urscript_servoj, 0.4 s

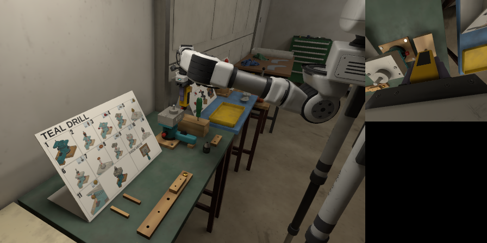R joints -25 102 95 84 77 87 -58, 788 -173 180, -2 0 -100, 0 -100 0, 42. Torso joints 669. Base. Camera 302 756 593, 41 -78 -47, -87 -49 5
servoj([-0.4337, 1.7777, 1.6603, 1.4723, 1.3386, 1.5140, -1.0189])
rq_move(158)
set_torso([0.669])
set_base([0.000, 0.000, 0.0000])

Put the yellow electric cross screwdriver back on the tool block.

servoj([-0.4337, 1.7657, 1.6711, 1.4764, 1.3479, 1.5012, -1.0211])
rq_move(181)
set_base([0.000, 0.000, -0.0006])
